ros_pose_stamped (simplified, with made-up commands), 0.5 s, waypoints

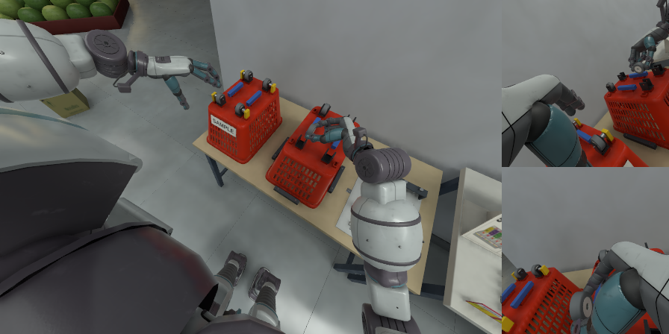R 577 19 346, 12 81 -57, 99 -15 -1, 26, tips 21 25 153, 22 87 155, 9 56 79. L 481 430 417, 31 -29 -91, -68 60 -42, 119, tips 21 14 152, 30 -130 154, 6 -130 154. Base. Camera 107 31 809, 43 23 -87, 47 -88 0
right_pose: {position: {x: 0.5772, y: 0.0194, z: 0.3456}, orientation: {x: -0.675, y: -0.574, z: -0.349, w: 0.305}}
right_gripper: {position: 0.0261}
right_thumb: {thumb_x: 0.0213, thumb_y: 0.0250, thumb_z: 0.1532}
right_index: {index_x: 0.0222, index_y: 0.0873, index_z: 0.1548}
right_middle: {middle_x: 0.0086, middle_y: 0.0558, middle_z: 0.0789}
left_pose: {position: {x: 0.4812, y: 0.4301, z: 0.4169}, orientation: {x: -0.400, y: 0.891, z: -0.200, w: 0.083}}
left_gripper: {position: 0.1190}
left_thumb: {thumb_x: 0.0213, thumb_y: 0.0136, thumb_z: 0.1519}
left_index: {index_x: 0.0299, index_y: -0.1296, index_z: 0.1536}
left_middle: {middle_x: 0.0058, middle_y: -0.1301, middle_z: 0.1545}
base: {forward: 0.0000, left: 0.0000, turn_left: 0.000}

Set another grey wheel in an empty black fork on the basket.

right_pose: {position: {x: 0.5763, y: 0.0338, z: 0.3237}, orientation: {x: -0.675, y: -0.573, z: -0.350, w: 0.305}}
right_gripper: {position: 0.0111}
right_thumb: {thumb_x: 0.0226, thumb_y: 0.0417, thumb_z: 0.1502}
right_index: {index_x: 0.0244, index_y: 0.0713, index_z: 0.1514}
right_middle: {middle_x: 0.0086, middle_y: 0.0550, middle_z: 0.0795}
left_pose: {position: {x: 0.4812, y: 0.4298, z: 0.4170}, orientation: {x: -0.400, y: 0.891, z: -0.201, w: 0.083}}
left_middle: {middle_x: 0.0057, middle_y: -0.1301, middle_z: 0.1545}
